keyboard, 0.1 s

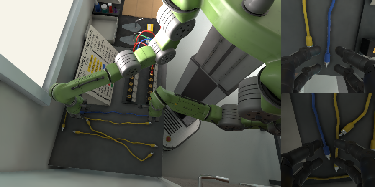R -298 917 275, 6 100 -2, -20 0 -98, 20, tips 18 -18 146, 18 18 147, -18 18 146, -18 -18 146. L 92 917 263, -5 100 0, 4 0 100, 22, tips 18 19 147, 18 -19 146, -18 -19 146, -18 19 146. Base. Camera 1776, 3 92 39, 100 -3 0

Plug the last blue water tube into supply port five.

R> d1 f9 w3 q4 x20 L> f8 e1 x1
